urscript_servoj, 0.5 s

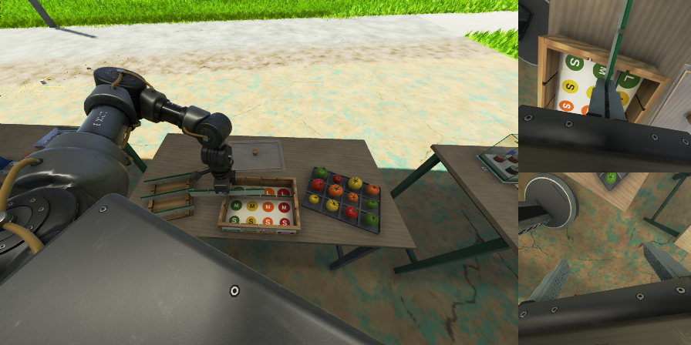R joints 157 33 -141 98 -81 50 -111, 461 -370 549, 0 0 -100, 91 -42 0, 110. L joints 89 48 -112 127 -72 -15 106, 386 307 138, 0 1 -100, 88 47 0, 3. Torso joints 852. Base. Head 26 52. Camera 118 33 721, 55 27 -79, 44 -90 0
servoj([2.7373, 0.5800, -2.4661, 1.7179, -1.4096, 0.8645, -1.9440]) # right
rq_move(0) # right
servoj([1.5522, 0.8366, -1.9631, 2.2228, -1.2542, -0.2554, 1.8414]) # left
rq_move(249) # left
set_torso([0.852])
set_base([0.000, 0.000, 0.0000])
set_head([0.4573, 0.9075])

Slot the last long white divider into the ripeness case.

servoj([2.7397, 0.5767, -2.4655, 1.7156, -1.4123, 0.8685, -1.9458]) # right
servoj([1.5577, 0.4779, -1.9777, 2.1302, -1.2217, -0.2266, 2.0299]) # left
rq_move(255) # left
set_torso([0.850])
